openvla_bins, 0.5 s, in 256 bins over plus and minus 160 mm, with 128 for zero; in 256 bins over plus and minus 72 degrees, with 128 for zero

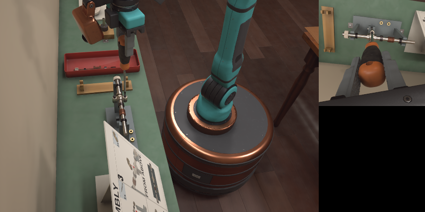R -88 -154 793, -7 65 75, 52 67 -53, 31. Camera 1684, 8 -65 -75

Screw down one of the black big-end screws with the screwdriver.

126 127 128 135 60 50 0
